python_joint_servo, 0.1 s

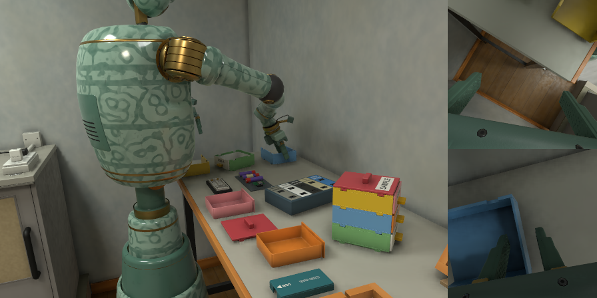R joints 75 8 -104 60 -145 74 66, 585 -81 41, 37 -13 -92, -34 -94 -1, 37. L joints 22 65 -30 110 -127 96 -91, 373 322 115, 0 -34 -94, -100 3 -1, 110. Torso joints 425. Base. Camera -464 -1064 454, 58 78 -25, 79 -61 -6
right.servo_j([1.307, 0.137, -1.812, 1.043, -2.525, 1.297, 1.157])
right.gripper.move(0.037)
left.servo_j([0.378, 1.129, -0.517, 1.928, -2.225, 1.670, -1.592])
left.gripper.move(0.110)
torso.move(0.425)
base.move(0.000, 0.000, 0.000)

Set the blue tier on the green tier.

right.servo_j([1.308, 0.139, -1.812, 1.045, -2.524, 1.298, 1.155])
right.gripper.move(0.000)
